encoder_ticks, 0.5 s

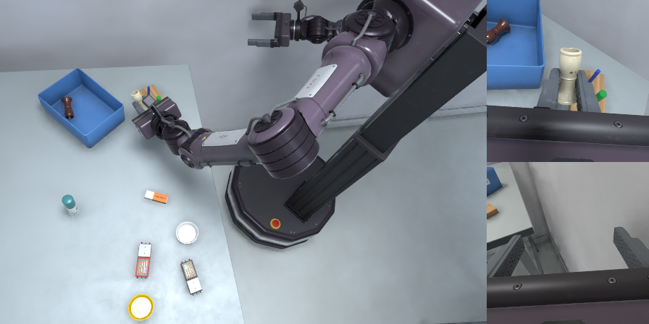R joints 10 42 -77 113 35 -18 -152, 419 9 118, 79 53 -30, 55 -84 -4, 110. L joints 72 97 -130 100 27 10 -91, 439 476 119, 85 -21 -48, -13 -97 18, 19. Torso joints 808. Camera -1 858 1001, 13 -46 -88, -74 -64 22
2164,2523,1176,3334,2448,1848,320,110,2864,3152,565,3187,2361,2159,1009,19,808

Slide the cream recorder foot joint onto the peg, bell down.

2164,2525,1177,3339,2448,1845,318,110,2494,2957,654,3021,2877,2196,1023,0,807
